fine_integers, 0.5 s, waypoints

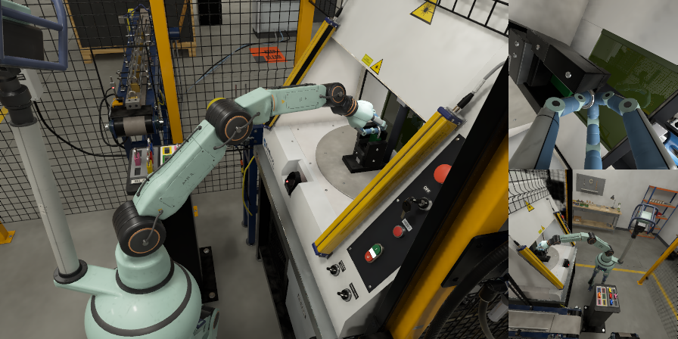R 497 -652 297, 33 -76 -56, 22 -52 83, 5, tips 0 -12 147, 8 5 146, -9 5 146. Base. Camera -564 -414 929, 75 14 -64, 20 -98 2
49699,-65219,29688,21332,4395,2419,507,0,-1223,14731,808,451,14615,-890,482,14586,0,0,0

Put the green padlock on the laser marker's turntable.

49238,-64303,28942,21312,4403,2424,288,0,-965,14596,755,421,14562,-894,462,14577,9,-21,-2
